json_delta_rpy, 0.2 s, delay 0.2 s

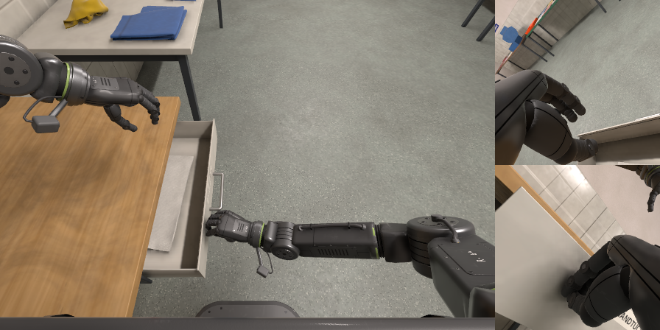R 337 102 724, 19 74 -64, 15 62 77, 0, tips 11 34 100, 19 36 103, 3 38 103, -10 42 102, -23 44 92. L 466 210 991, 13 -9 -99, -43 89 -14, 30, tips 12 -18 105, 17 -60 105, 3 -61 106, -10 -61 102, -23 -62 92. Base. Head 0 55. Camera 125 1 1334, 57 0 -82, 0 -100 0

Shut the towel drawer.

{"right": {"position": {"x": -0.4, "y": 13.8, "z": 0.2}, "thumb": {"thumb_x": -2.2, "thumb_y": -16.7, "thumb_z": 5.9}, "index": {"index_x": 1.2, "index_y": 9.8, "index_z": 2.8}, "middle": {"middle_x": 0.0, "middle_y": 5.5, "middle_z": 2.1}}}
